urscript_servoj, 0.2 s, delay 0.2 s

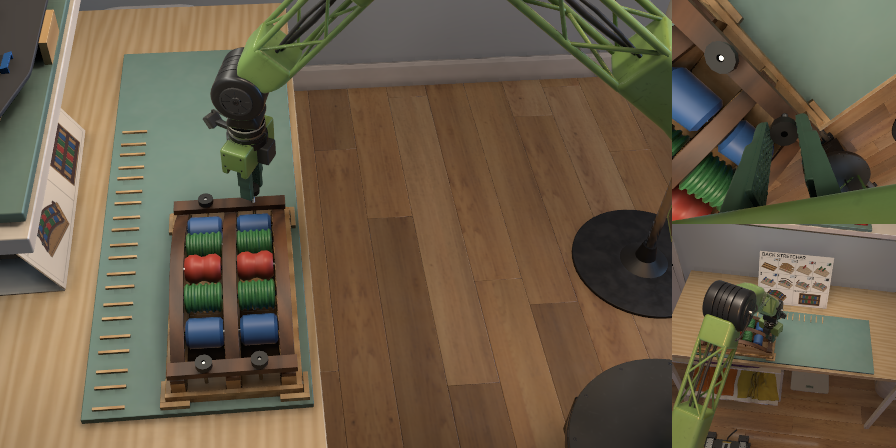R joints 3 48 93 -1 38 -168, 926 -49 879, 0 -1 -100, -25 -97 1, 26. Torso joints 648. Base. Camera 646 1050 2001, 8 -68 -73, -99 -13 1
servoj([0.0545, 0.8426, 1.6311, -0.0088, 0.6676, -2.9325])
rq_move(192)
set_torso([0.648])
set_base([0.000, 0.000, 0.0000])

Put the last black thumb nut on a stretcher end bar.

servoj([0.0567, 0.8536, 1.6338, -0.0089, 0.6539, -2.9331])
rq_move(219)
set_base([0.000, 0.000, -0.0001])
